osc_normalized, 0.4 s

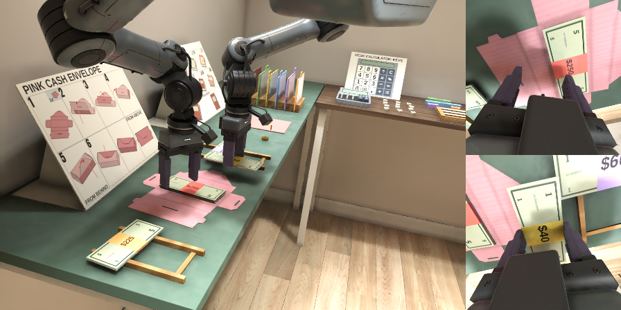R 345 -171 53, 0 0 -100, 27 -96 0, 65. L 343 40 54, 1 0 -100, -19 -98 0, 70. Base. Camera -310 694 489, 56 -74 -37, -77 -63 9

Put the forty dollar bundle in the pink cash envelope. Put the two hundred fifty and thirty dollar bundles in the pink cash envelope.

[0.000, 0.516, -0.039, 0.000, 0.000, 0.000, -0.17, -0.008, 0.386, -0.007, 0.001, -0.001, -0.867, -0.49, 0.000, 0.000, 0.000]
